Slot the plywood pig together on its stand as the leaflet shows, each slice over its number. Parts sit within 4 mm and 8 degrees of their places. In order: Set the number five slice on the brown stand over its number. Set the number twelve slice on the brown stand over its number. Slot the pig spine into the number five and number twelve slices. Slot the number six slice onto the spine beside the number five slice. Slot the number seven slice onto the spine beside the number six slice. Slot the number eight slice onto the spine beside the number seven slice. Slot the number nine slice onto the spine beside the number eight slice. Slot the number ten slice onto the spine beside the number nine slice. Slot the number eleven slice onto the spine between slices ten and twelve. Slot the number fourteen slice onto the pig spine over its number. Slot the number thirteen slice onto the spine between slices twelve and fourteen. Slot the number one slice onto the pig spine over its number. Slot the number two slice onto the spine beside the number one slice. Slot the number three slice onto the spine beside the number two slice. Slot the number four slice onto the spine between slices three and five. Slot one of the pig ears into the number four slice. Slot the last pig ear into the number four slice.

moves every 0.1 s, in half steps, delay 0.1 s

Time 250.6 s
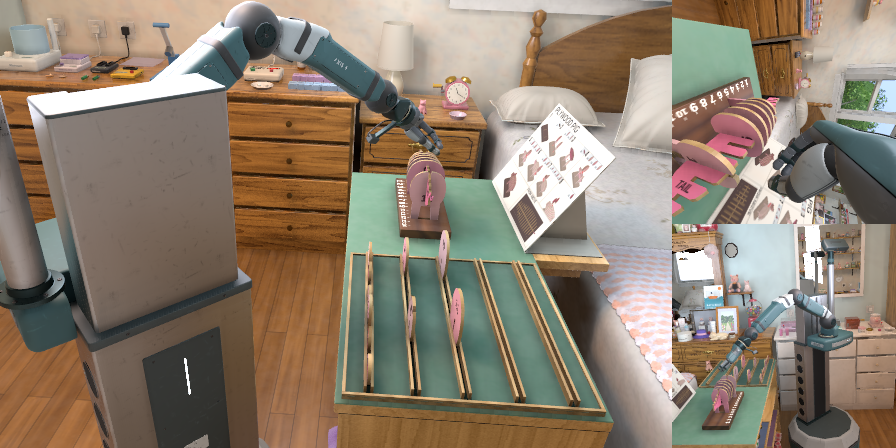C529 R569622571572569488515501599008t515535624i521559626m504558625e467543501

B510500491
B515500488
B521500487
B526500483
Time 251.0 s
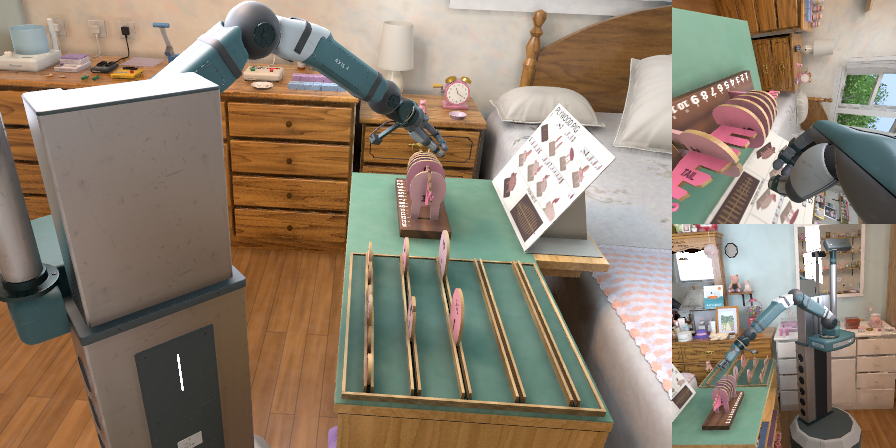C529 R572622568571569485519501598008t515535624i521559626m504558625e467543502

B532500480
R500500500 B536500477
B541500472
B546500466
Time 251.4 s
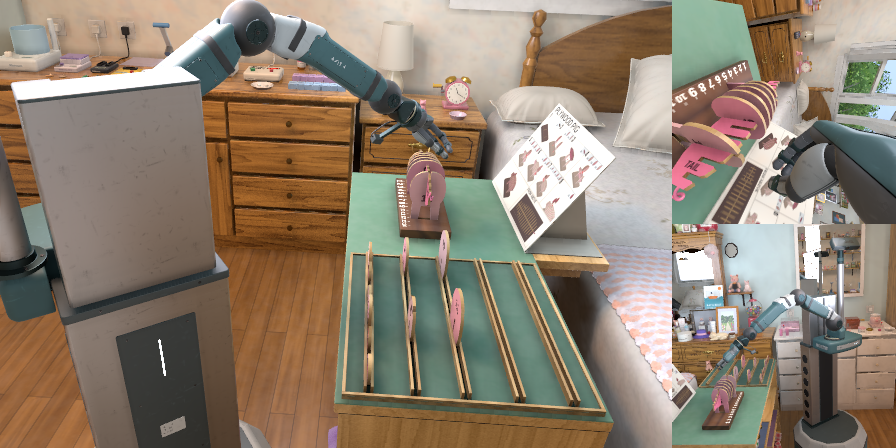C529 R574622565570569479528501596008t515535624i521559626m504558625e464543508

B550500461
R500500500 B554499455
B558499450
B561499446
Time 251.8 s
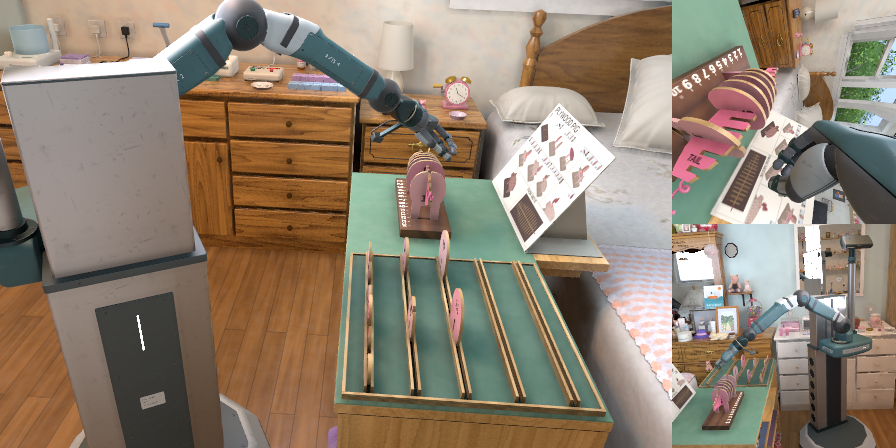C529 R576622562566569470540501591008t515535624i521559626m504558625e459543520

B565498441
R500500500 B568498436
B570497434
B572497431
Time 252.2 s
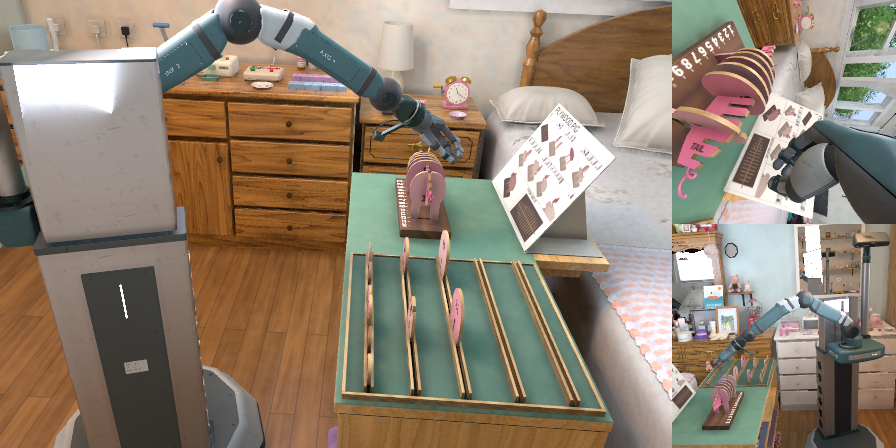C529 R578622557560569459555501583008t515535624i521559626m504558625e456543535

B574496430
B576496429
R500500500 B576496428
B576495427
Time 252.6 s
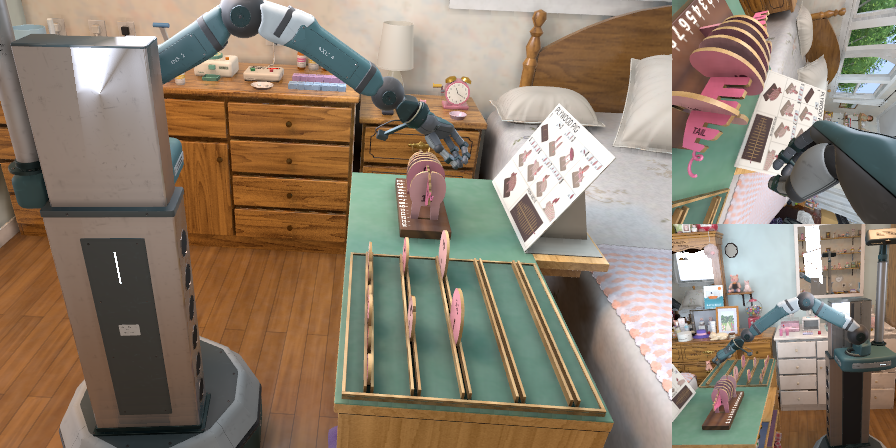C529 R579622550551568448571501571008t515535624i521559626m504558625e455543552

B578495426
B577495429
B577495430
B576495429
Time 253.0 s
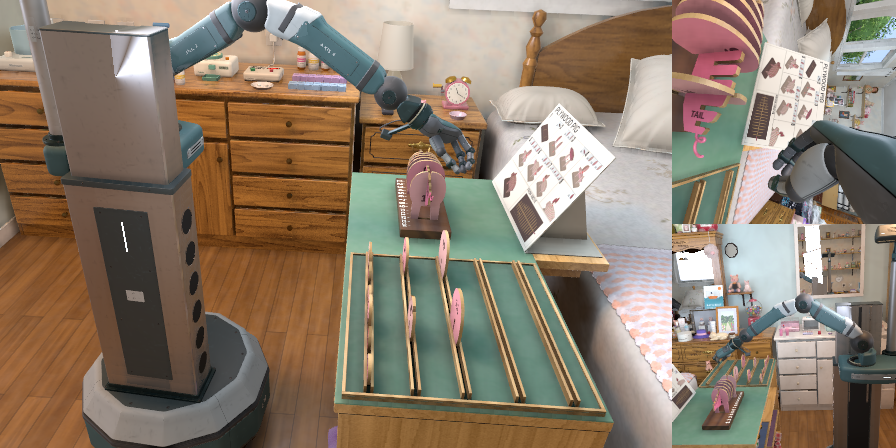C529 R579622541538568438584501554008t515535624i521559626m504558625e458542569

B574495431
B573495432
B571495435
B569496438
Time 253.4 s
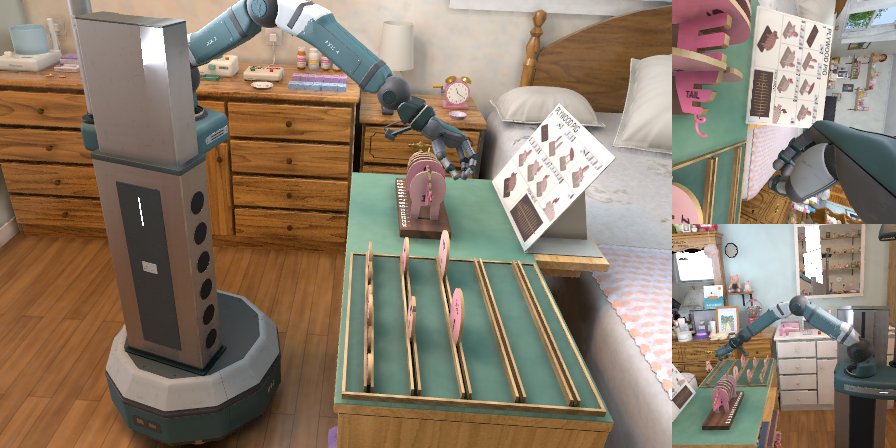C529 R577622533525569432593501536008t515535624i521559626m504558625e465542585

B565496441
B562496443
B559497446
B556497451
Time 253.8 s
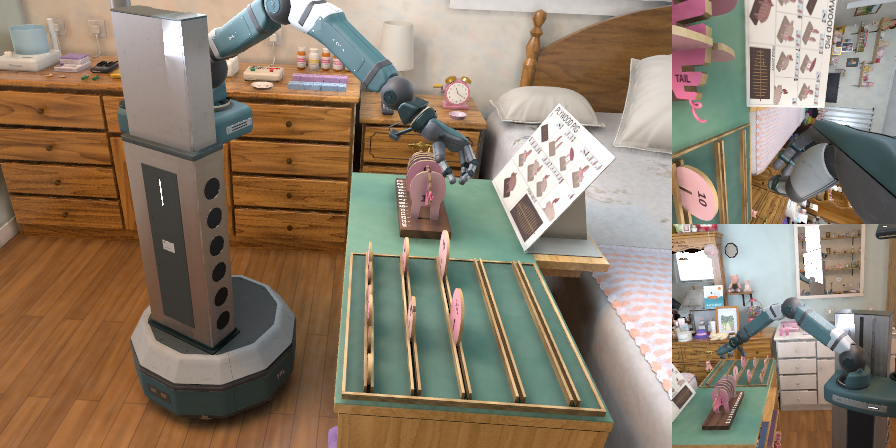C529 R574622526513569428598501519008t515535624i521559626m504558625e473542598

R501500502 B551497453
B547497456
R501500499 B542498462
R501500501 B537498468
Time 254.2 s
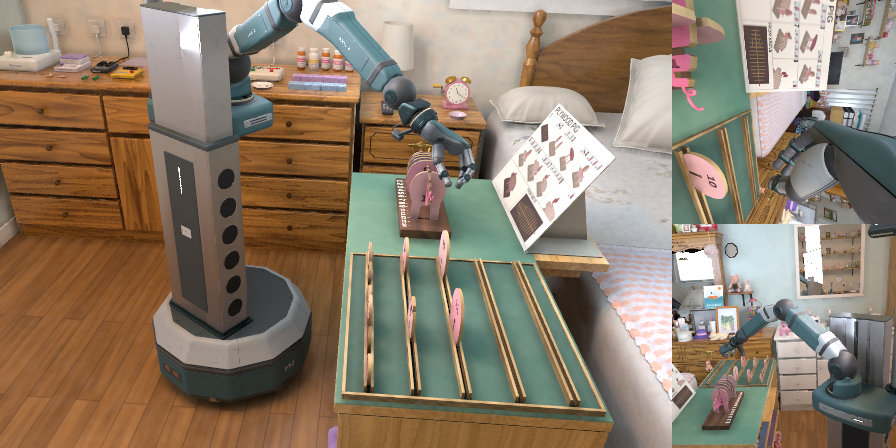C529 R572622522503569427600501505008t515535624i521559626m504558625e481543607

R500500500 B532498472
B527499477
B522499483
R502500501 B517499487
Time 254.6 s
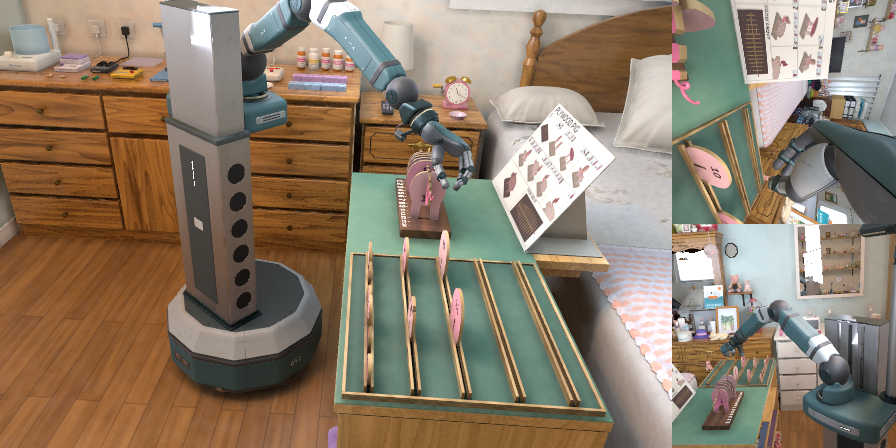C529 R570622520497569427600501497008t515535624i521559626m504558625e487543612

B512499490
hold
hold
hold
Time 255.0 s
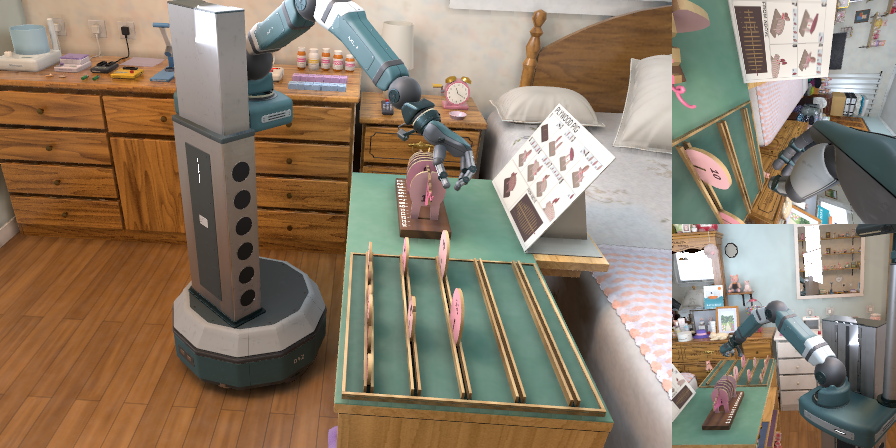C529 R571622521496569427600501495008t515535624i521559626m504558625e490543615

hold
hold
hold
hold
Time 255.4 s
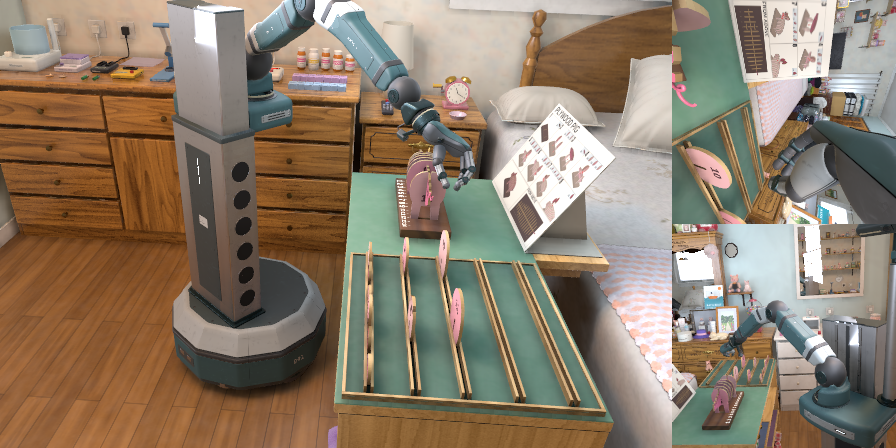C529 R570622520495569427600501495008t515535624i521559626m504558625e490543615

hold
hold
R498522499t500493500i500507500m500507500
R498546496t500492500i500508500m500508500
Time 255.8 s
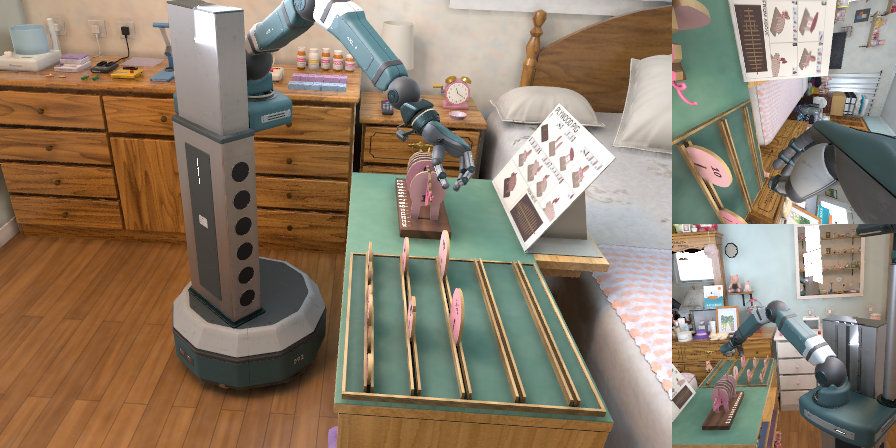C529 R570622520495569427600501495009t515535624i521559626m504559625e490543614

R498572493
R498584493498502499500
R497578498
R498562499
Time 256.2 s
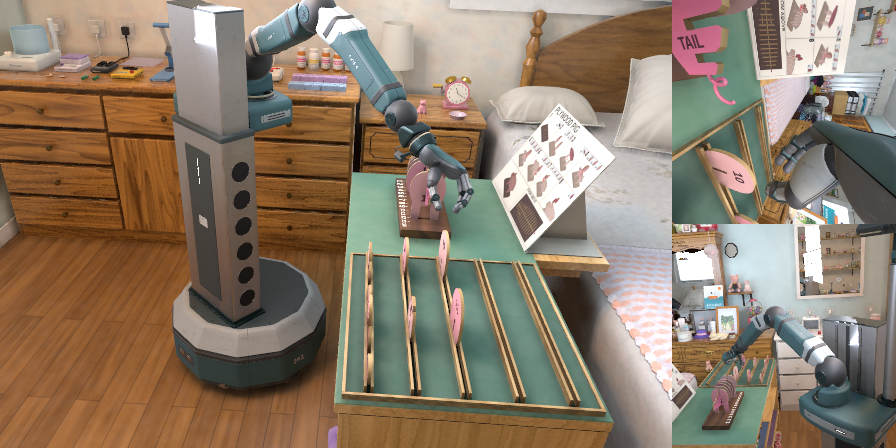C529 R569637518495568427600501494024t515527624i521566626m504566625e493549611

R500534500
hold
R499500502
hold
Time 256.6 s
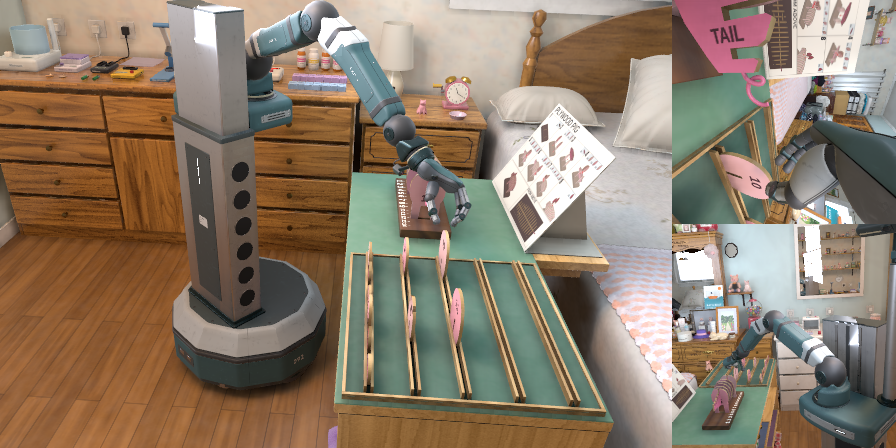C529 R569643518495568427600501494024t515527624i521566626m504566625e494554609

R500502500t500505500i500494500m500495500
R500518500
R502536501t500505500i500493500m500495500
R502540501500500500500t500504500i500493500m500495500
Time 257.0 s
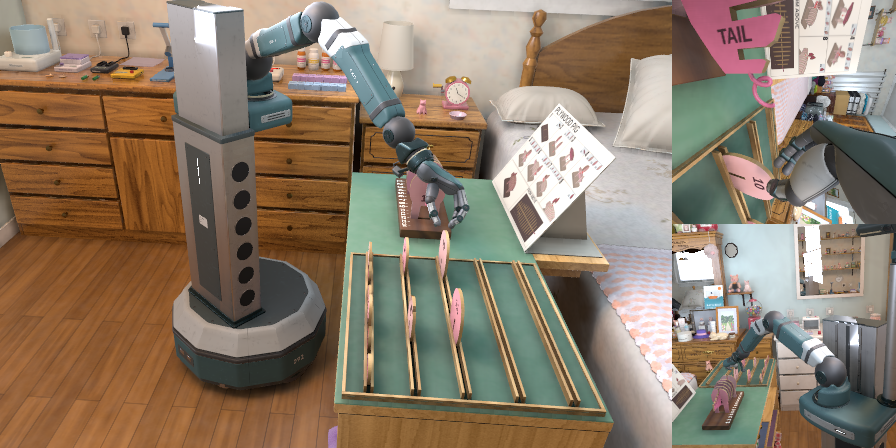C529 R569646518495568427600501494015t515531624i521561626m504562625e494555609

R502534501t500504500i500493500m500495500
R500518500t500504500i500493499m500495500
Rt500504500i500494499m500494500
Rt500499500i500498500m500494500
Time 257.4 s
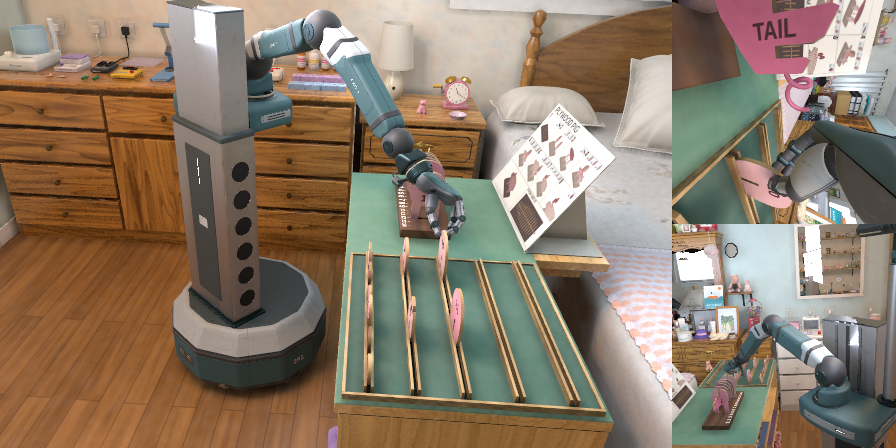C529 R569651518495568427600501494005t515535624i522554626m504556626e496559607

Rt500501499i499498499m500499499
Rt501508498i499495498m500500499
Rt501515495i499492496m501499498
Rt502517495i499489496m501496498
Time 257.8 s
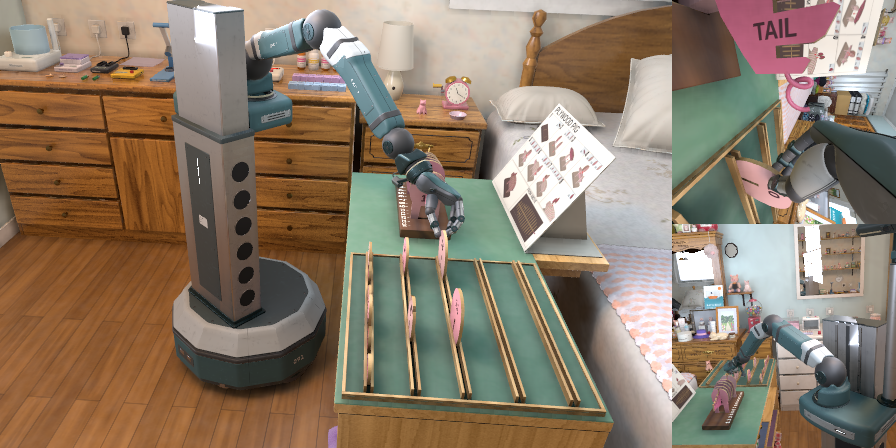C529 R569651518495568427600501494002t515536624i521553626m504554625e496559607

hold
hold
R499498502t501514495i499488495
R499490502
R500478500
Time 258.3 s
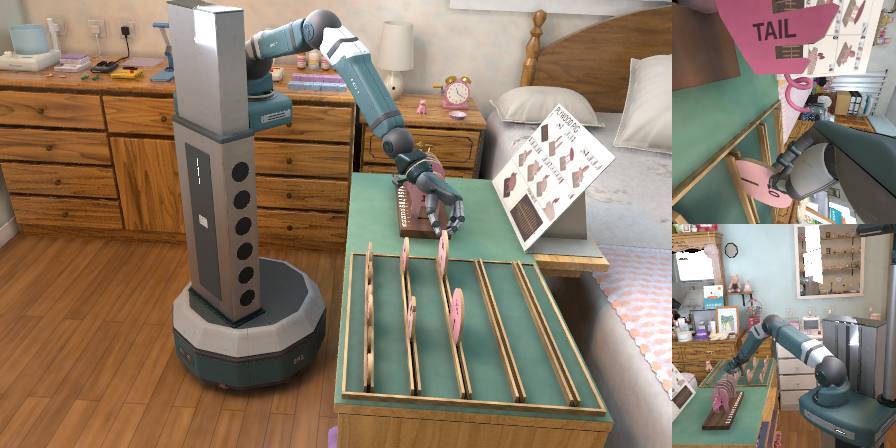C529 R569651519495568427600501494001t515537624i521553626m505554625e496559608

R500462500
R500446500
R500424500
R500408500
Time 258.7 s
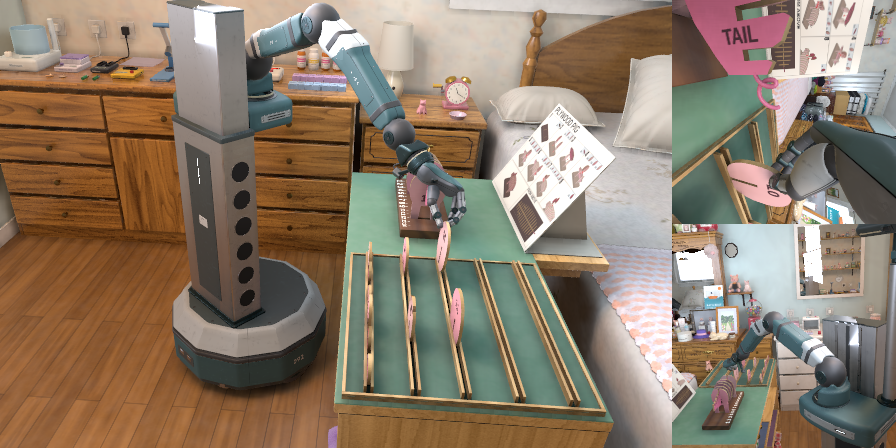C529 R570644519495568427600500494001t515537624i522552626m505554625e494554609

R498400499
R498396499
R501394498
R508398503500498500500
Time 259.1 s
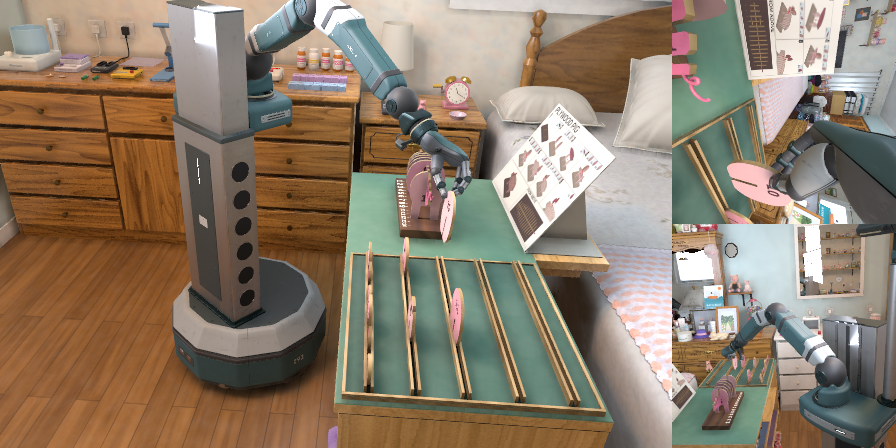C529 R569624519495568427600501494001t515537624i522552625m505554625e490544613

R527414518500496500500
R549432532498492499500
R566464545497488498500
R576490552497486498500
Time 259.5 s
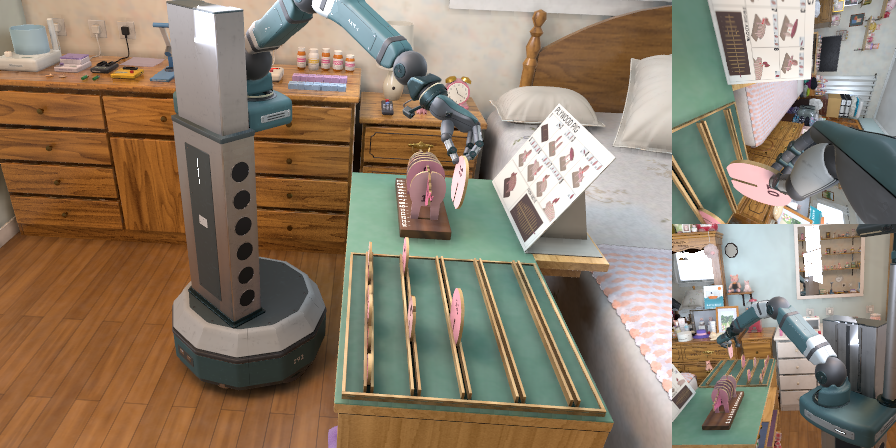C529 R575606522498568427600500497001t515537624i522552625m505554625e489538618

R570506550498488496500
R559504542498490496500t503515495i498490496m500495497
R534504525
hold
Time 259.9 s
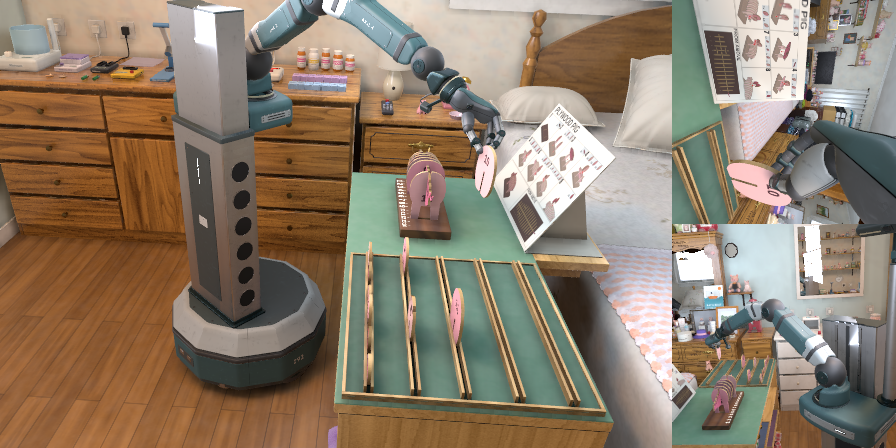C529 R589605531506567426600498506001t515537624i521552626m505554625e494540621

hold
hold
hold
hold
R502498501
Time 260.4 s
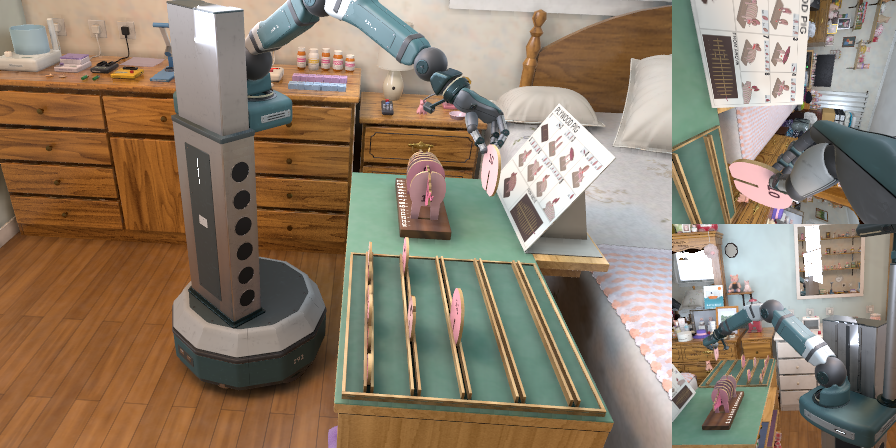C529 R591605533506567426600498507001t515537624i520553626m504554625e495541621

hold
hold
hold
B499500501
B496500504
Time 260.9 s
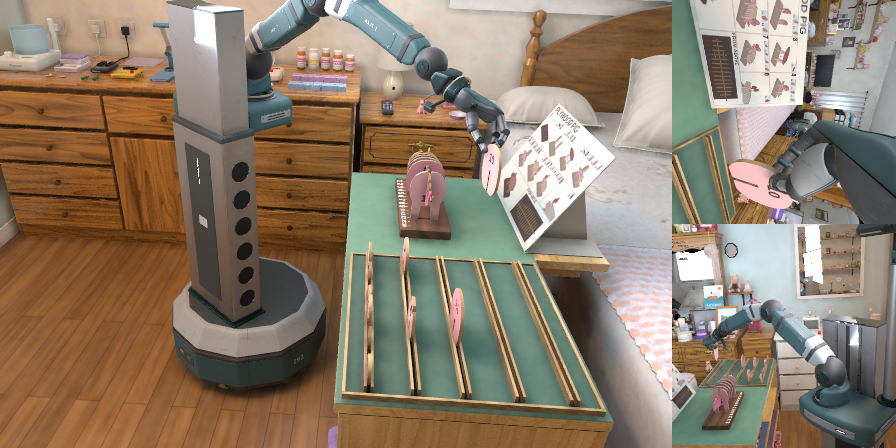C529 R591605533507567426600498507001t515537624i520553626m504554625e495541622

B491500507
B486500510
B481500511
B476500514
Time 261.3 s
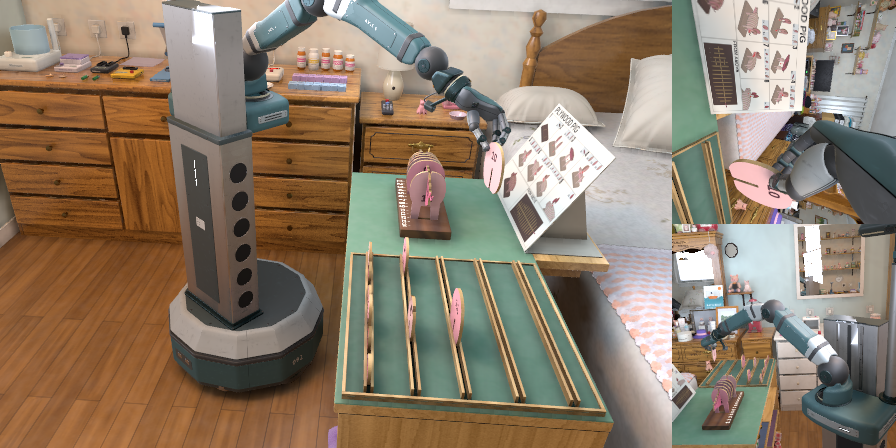C529 R593605536510567426599498511001t515537624i520553626m504554625e493541621

B470500517
B466500519
R499500501 B461500523
B457500528
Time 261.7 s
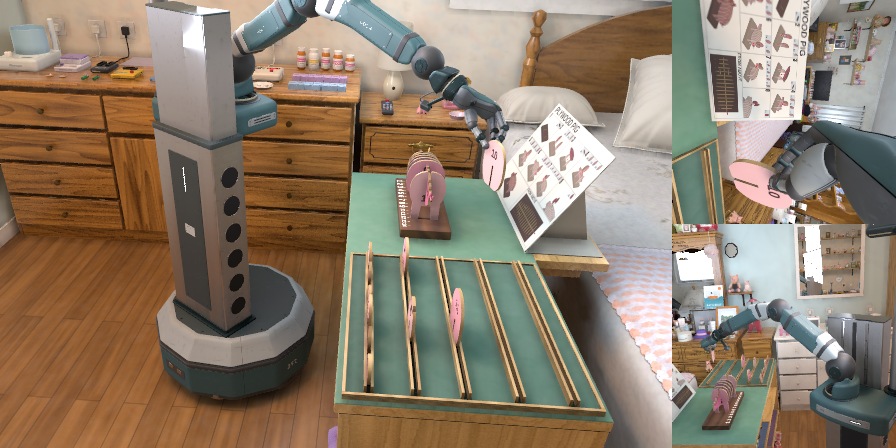C529 R593605540515567427598498519001t515537624i520553626m504554625e488541617

R501500501 B453500532
B449500537
B445500543
B442499547
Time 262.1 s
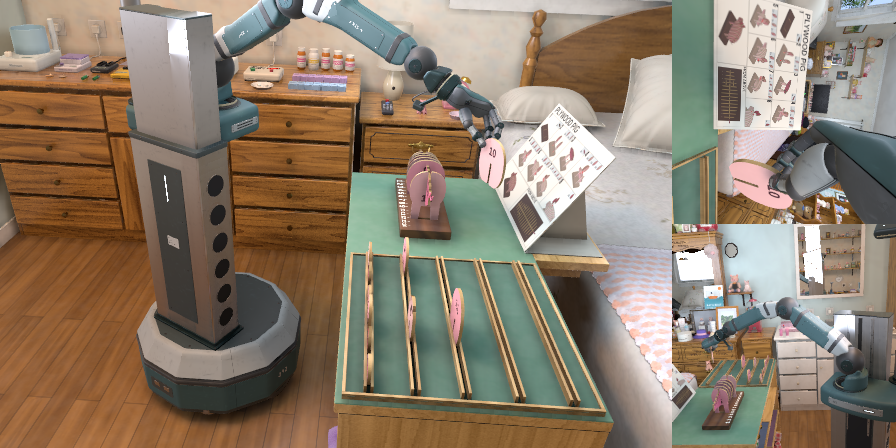C529 R592605543523567429596498529001t515537624i520553626m504554625e479541608

R500500503 B439499552
B436498555
R500500500500500500500 B432498559
B430497561
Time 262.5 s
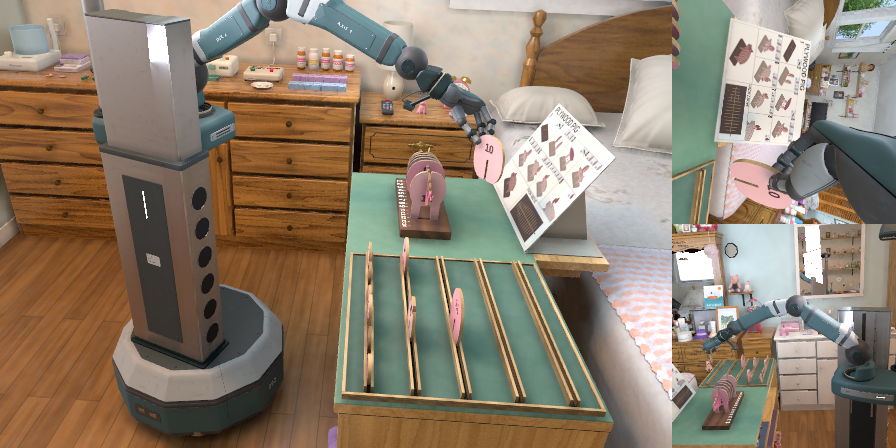C529 R590605549534567434590498544001t515537624i520553626m504554625e468541597

R500500500 B428497563
B427497565
B425496565
B424496568
